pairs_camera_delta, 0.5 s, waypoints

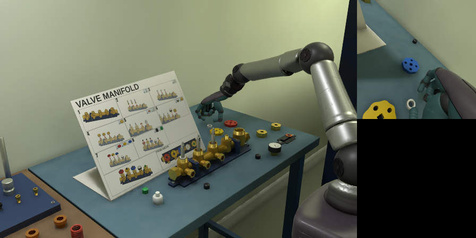R 123 12 1556, -5 96 26, -91 -15 39, 19, tips 17 23 107, 17 71 108, 6 44 74, -10 40 66, -22 39 60. Base. Camera 632, -1 -92 -38

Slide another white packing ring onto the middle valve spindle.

position x=+2 y=+26 z=+9 grip=+1 thumb thumb_x=+0 thumb_y=+0 thumb_z=+0 index index_x=+0 index_y=+0 index_z=+0 middle middle_x=+0 middle_y=+0 middle_z=+0 ring ring_x=+0 ring_y=+0 ring_z=+0 little little_x=+0 little_y=+0 little_z=+0
